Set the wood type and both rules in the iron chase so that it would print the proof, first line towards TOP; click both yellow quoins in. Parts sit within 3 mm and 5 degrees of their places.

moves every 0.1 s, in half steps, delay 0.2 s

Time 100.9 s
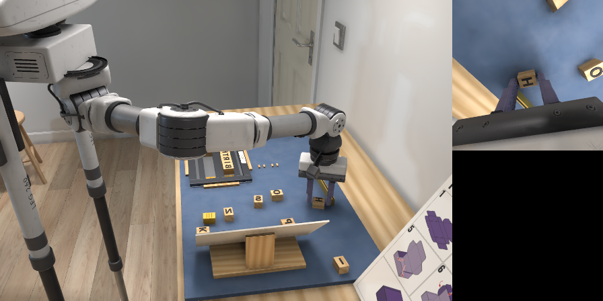C530 R556664460501600500403501526033e479588416

hold
R500500500500500500493
R500500500500500500504
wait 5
R500488500
R498476501500498500500
R495464504500494500500
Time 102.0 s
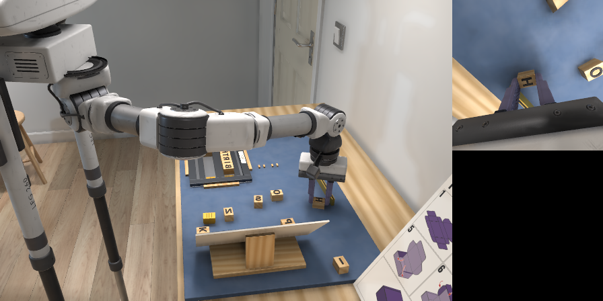C530 R556664460501600500403501526029e479588416

R490458508500486500500
R474464521498462501500
R455474534498440501500e488490490
R442484545500422500500
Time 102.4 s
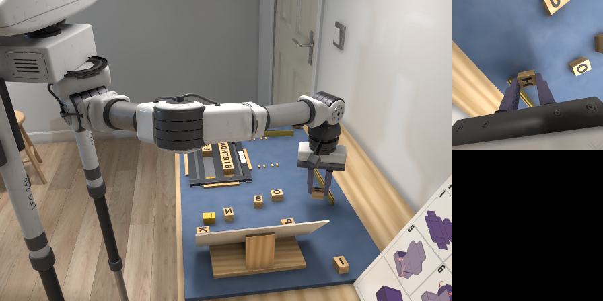C530 R553656462501600499401501511029e477584416

R436494550501412502500
R432500553501408502500
R432500553500408500500
R432500553500408500500
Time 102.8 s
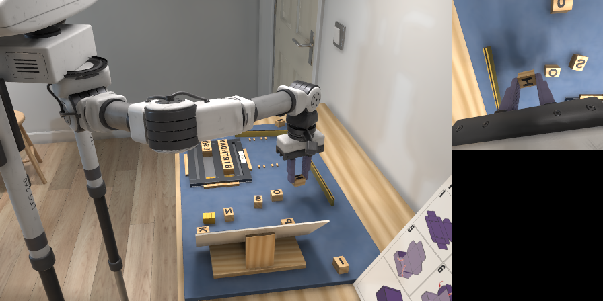C530 R539654473501600499414500449029e474583413

R432500553500408500500
R432500553501408502500
R432500551501408502500
R432500553500408500500
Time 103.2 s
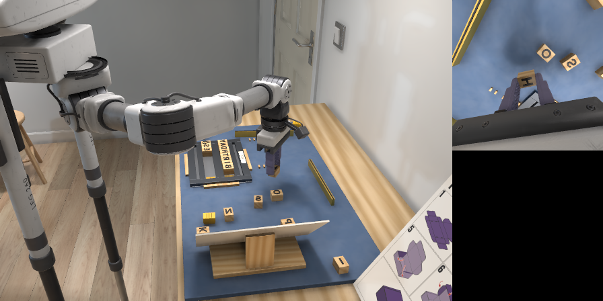C530 R524654485501600499467500406029e473583412

R432500553500408500500
R434500553498408501500e518512513
R434500553499408503500
R432500553501408502500
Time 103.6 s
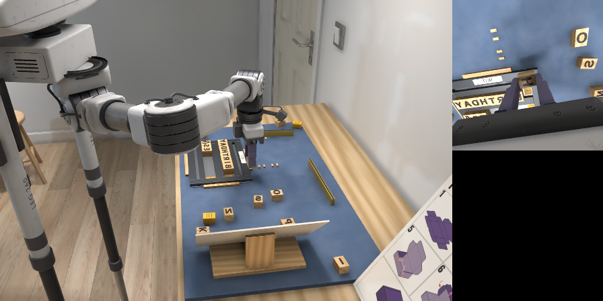C530 R510654496502600499536499407029e476585414

R432500551501408502500
R432500551500408500500
R432502553500410500500
R437506549501414502500
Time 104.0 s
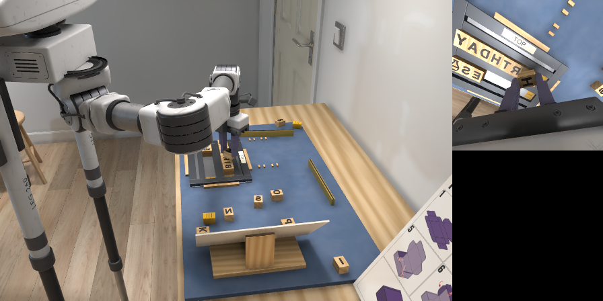C530 R495654508501600499588499452029e481586420

R444512545501422502500
R461520532501444502500
R477524517500468500500
R490520508500486500500
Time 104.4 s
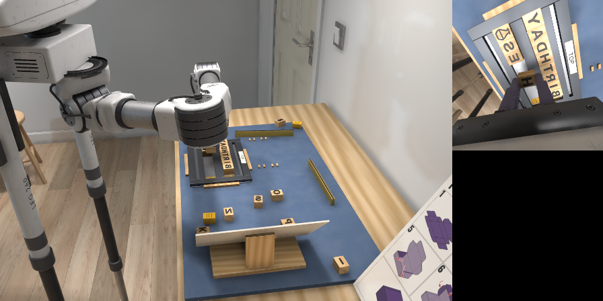C530 R483656517501600500600499507029e488588428

R497514503
R500508500
hold
hold
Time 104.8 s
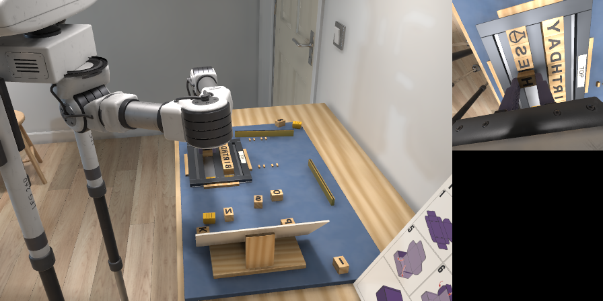C530 R482660519501600500599499513029e489590430

R500500500
R501504502
R499506503500502500500
R499508503
R499510503
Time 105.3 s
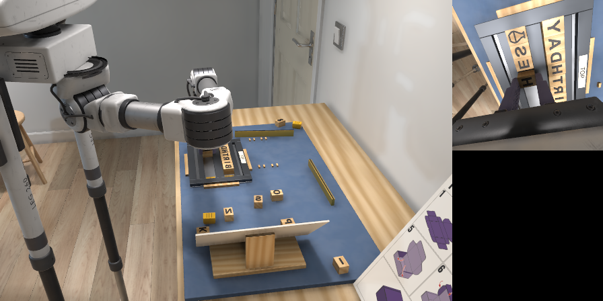C530 R482660519501600500599499512029e489590430

R501510504
R501510504
R499508503
R499506503
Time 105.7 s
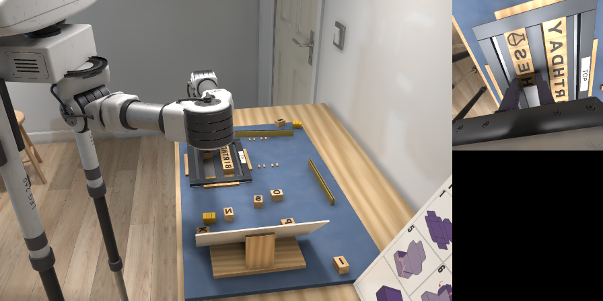C530 R482662519501600500599500512029e490591431

R500504500
R502504499500500500510
R500504500500500500508
hold
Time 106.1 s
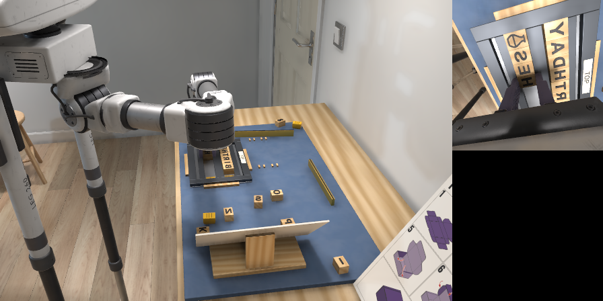C530 R481663520501600500599499512029e490592431

hold
R500500500
hold
hold
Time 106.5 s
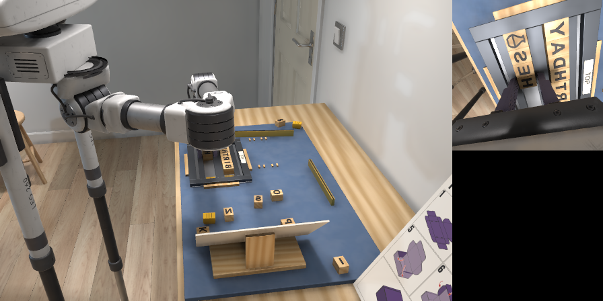C530 R481664520501600500599499512037e490592431

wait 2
R500490500
R502480499
R504470494500496500500
R511464483500488500506
R527468458500470500500e467494453
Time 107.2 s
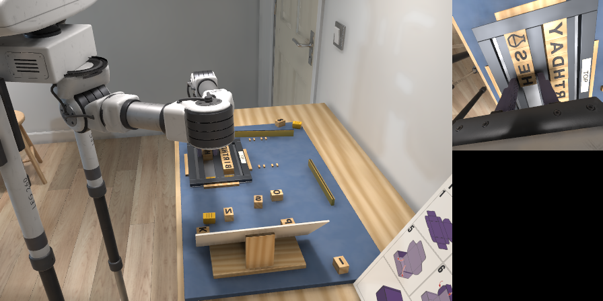C530 R482661520501600500599499512037e490590430

R542476431501452502500e447504428
R556488410501438502500e433514414
R562496399500428500500
R566500396499426498500
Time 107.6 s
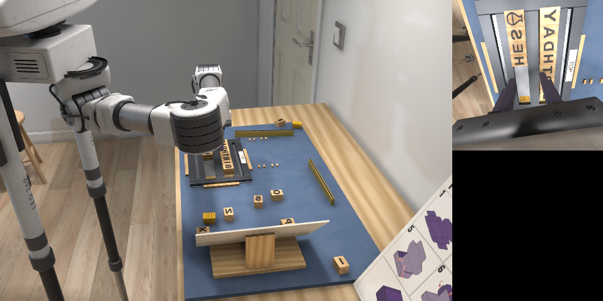C530 R489655508500600500592500538043e479590416

R567502394500426500500
R567500394500424500500
R566502396499424498500
R561504402497430499500
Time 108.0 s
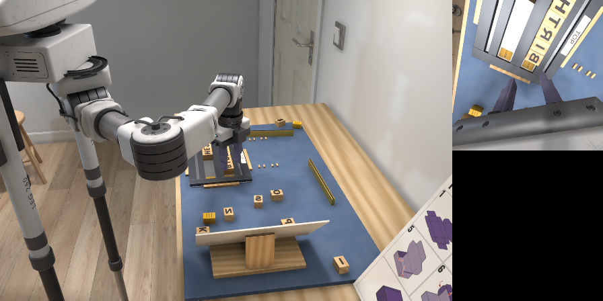C530 R503655485500600501558500581043e463594402

R557508412497438499500
R541514438499454498500
R523516466500472500500
R510514486
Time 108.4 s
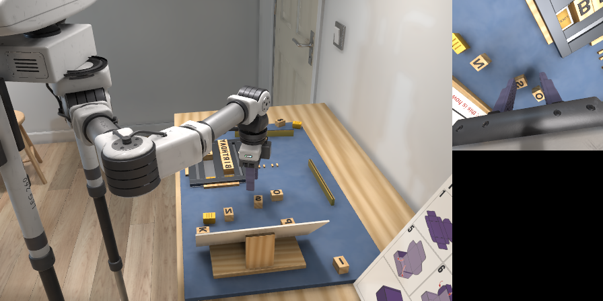C530 R516656463500600500510500599043e455596397

R503510497
R500504500499498498500
hold
hold
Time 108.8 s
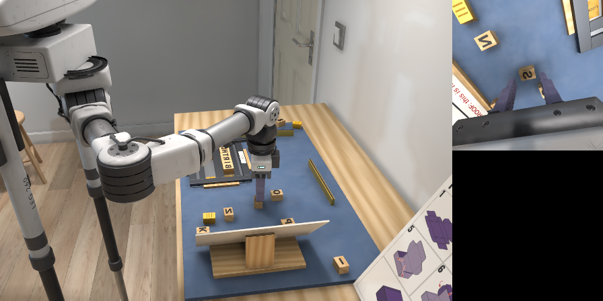C530 R518659461500600500505500600043e455597397

hold
R498512501
R498522501
R500524500
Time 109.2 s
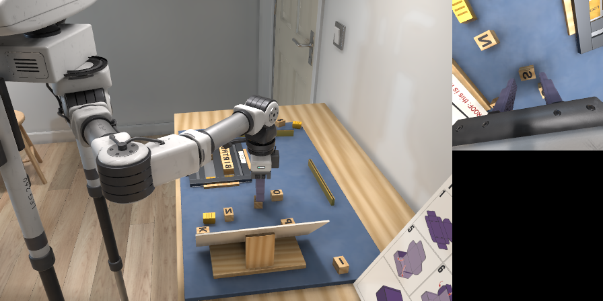C530 R518659462501600500504500600043e455597397

R502520499
R501514502
R501508502
R500504500
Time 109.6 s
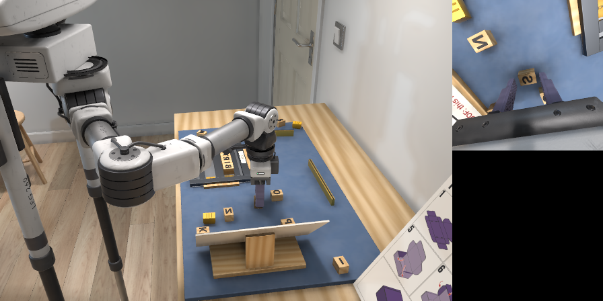C530 R518664462500600500504500600043e455599397

hold
R500500500498500501481
R500500500
hold
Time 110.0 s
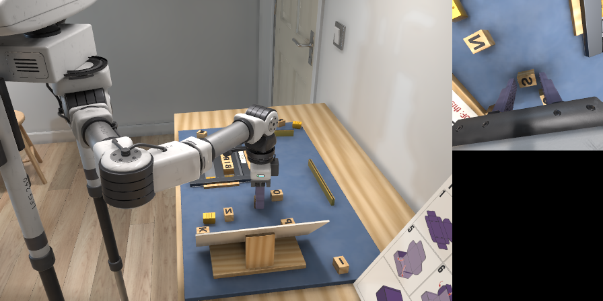C530 R518664462501600500504500600043e456600397

hold
hold
hold
R500500500500500500493
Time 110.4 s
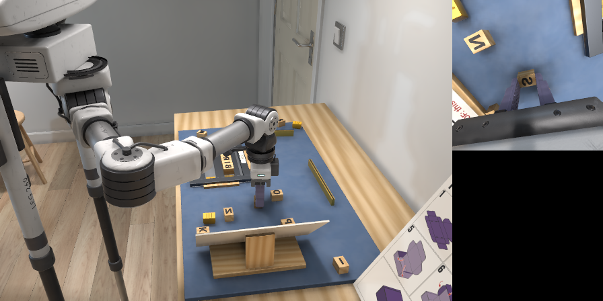C530 R518664462500600499504501600029e456599397

R500500500500500500504
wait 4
R500490500
R498478501
R496464506500504500500
R490458514502512499500
R476462537500530500500
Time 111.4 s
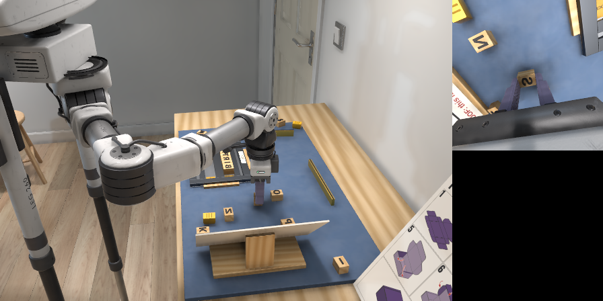C530 R517660462500600499505501600029e456597397

R457472561500548500500
R444486579500562500500
R437496588501570502500e540494526
R437500592501574502500
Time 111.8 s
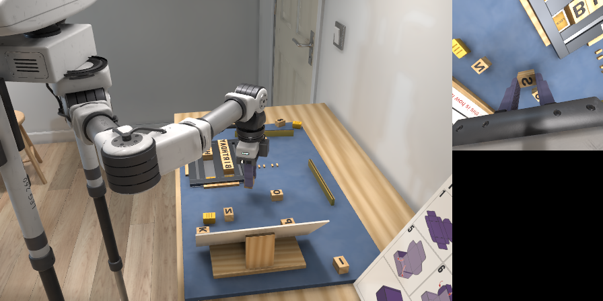C530 R509654474501600499538501593029e459592400

R437500592502574499500
R435500593502576499500
R437502592501576502500
R441506587501570502500
